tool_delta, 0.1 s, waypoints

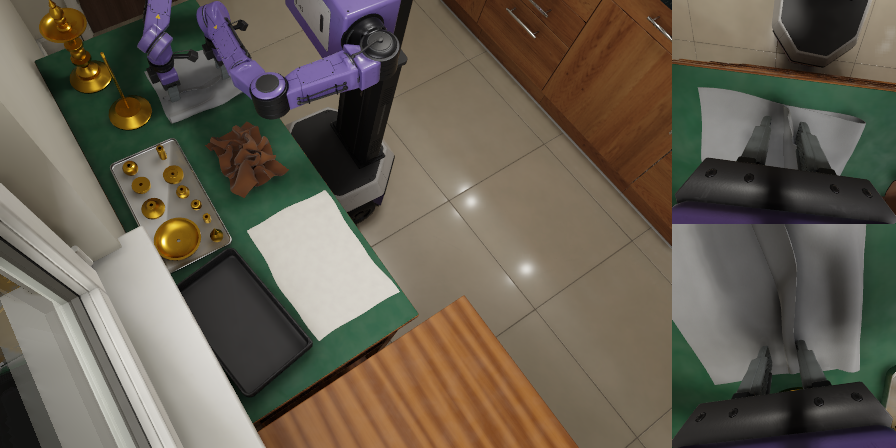R -409 1316 1009, -1 100 1, 49 1 -87, 36. L -264 1316 1103, -1 100 1, 49 1 -87, 36. Base. Camera 1335, 6 91 41, 100 -7 0

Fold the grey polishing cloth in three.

R500506501499500500476 L500504501499500499477
